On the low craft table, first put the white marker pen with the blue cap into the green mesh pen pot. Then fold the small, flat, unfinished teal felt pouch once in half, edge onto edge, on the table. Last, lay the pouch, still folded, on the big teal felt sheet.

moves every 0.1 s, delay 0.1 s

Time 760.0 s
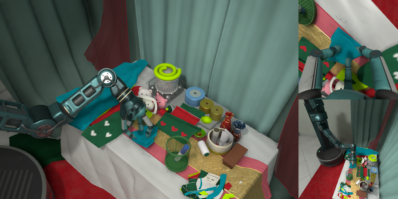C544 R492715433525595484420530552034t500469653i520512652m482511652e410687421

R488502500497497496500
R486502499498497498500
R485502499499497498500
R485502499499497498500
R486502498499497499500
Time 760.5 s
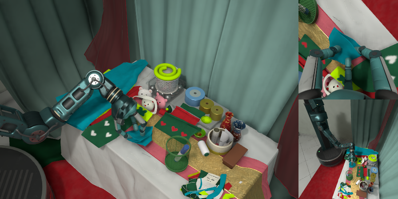C544 R487714433534592480420539546034t500469653i520511652m481511652e402694419

R492502499
hold
hold
hold
R501500500503500505500
R502498499505500510500
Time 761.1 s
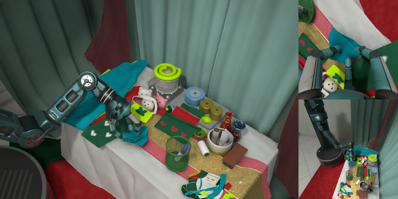C544 R483714432536591481420541544034t500469653i520511652m481511652e399697418

R504497498507500514500
R504496498508500515500
R502494496507500513500
R499494494505500510500
R497494491504500507500
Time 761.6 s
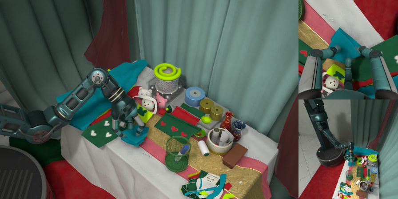C544 R483712432515599492413517547035t500469653i520512652m480512653e409690418

R497492489503500505500
R497487492501500501500
R498482496499500499500
R499480499498500497500
R500482500498500496500
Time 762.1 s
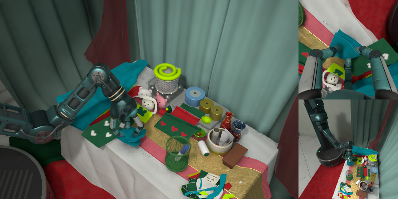C544 R481705428509600496412510547035t500469653i520512652m480512653e412688416

R501490500
R501497500
hold
hold
R507507503500500502500
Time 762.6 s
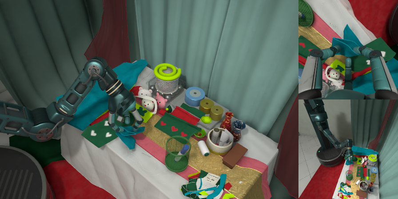C544 R481700428512599494413514547035t500469653i520512652m480512653e413687417

R513513505501500504500
R516516505502500504500
R516515505503500504500
R513515504504500506500
R509517504505500509500
